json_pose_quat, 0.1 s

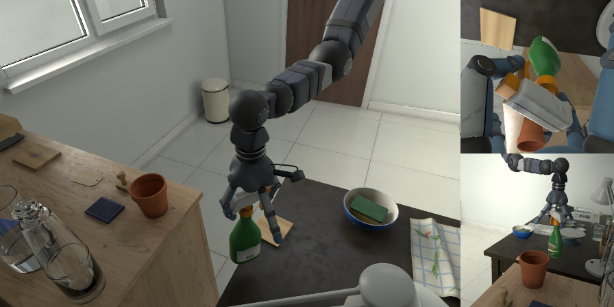R 481 135 238, 0 0 -100, 100 -8 0, 68, tips 0 -33 148, 106 0 136, 0 52 147, -106 0 136. Base. Camera 709 518 745, -34 -71 -62, -87 49 -8
{"arm": {"position": [0.481, 0.135, 0.238], "rotation": [0.001, -0.734, -0.679, 0.000], "gripper": 0.068, "thumb": [0.000, -0.033, 0.148], "index": [0.106, 0.000, 0.136], "middle": [0.000, 0.052, 0.147], "ring": [-0.106, 0.000, 0.136]}, "base": [0.000, 0.000, 0.000]}

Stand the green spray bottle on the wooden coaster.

{"arm": {"position": [0.482, 0.135, 0.239], "rotation": [0.000, -0.734, -0.679, -0.002], "gripper": 0.053, "thumb": [0.000, -0.025, 0.146], "index": [0.110, 0.000, 0.133], "middle": [0.000, 0.044, 0.147], "ring": [-0.110, 0.000, 0.133]}}
